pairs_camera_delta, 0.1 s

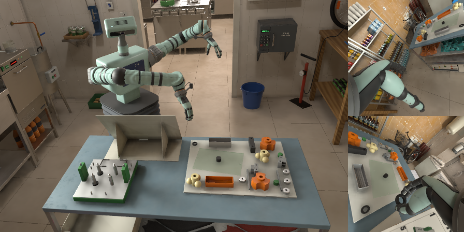R 75 6 1480, 9 84 53, 33 48 -82, 25, tips 13 18 105, 20 56 106, 5 56 105. L 262 -407 1887, 9 85 52, -69 -33 64, 81, tips 13 10 103, 18 -89 104, 3 -89 105. Base. Camera 1003, -9 -85 -53

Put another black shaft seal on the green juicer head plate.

R: position x=-7 y=+13 z=-50 rotation rx=-0.1 ry=+0.8 rz=+0.5 grip=-15 thumb thumb_x=+0 thumb_y=+4 thumb_z=-1 index index_x=+1 index_y=-1 index_z=+0 middle middle_x=+0 middle_y=-2 middle_z=-1 | L: position x=+0 y=+1 z=-1 | base forward=+0 left=+0 turn_left=+0.0
